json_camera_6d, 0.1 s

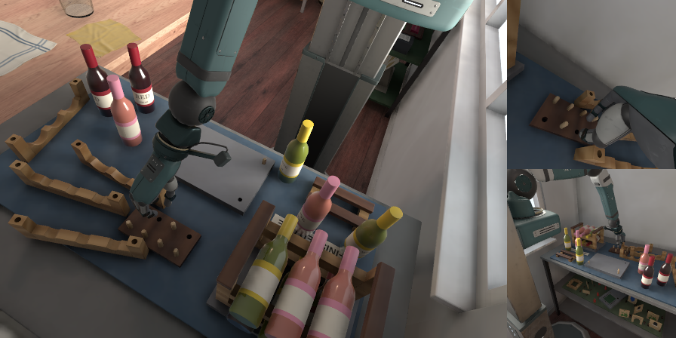R -190 78 580, -10 55 83, -70 55 -46, 8, tips 15 30 124, 15 64 125, 6 43 74. Base. Camera 1427, 13 -58 -81
{"arm": {"position": [-0.190, 0.078, 0.580], "rotation": [0.709, 0.624, -0.328, -0.698, 0.552, -0.456], "gripper": 0.008, "thumb": [0.015, 0.030, 0.124], "index": [0.015, 0.064, 0.125], "middle": [0.006, 0.043, 0.074]}, "base": [0.000, 0.000, 0.000]}

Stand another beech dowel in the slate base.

{"arm": {"position": [-0.235, 0.087, 0.570], "rotation": [0.683, 0.644, -0.345, -0.717, 0.502, -0.483], "gripper": 0.008, "thumb": [0.015, 0.031, 0.124], "index": [0.016, 0.065, 0.126], "middle": [0.006, 0.043, 0.074]}, "base": [0.000, 0.000, 0.000]}
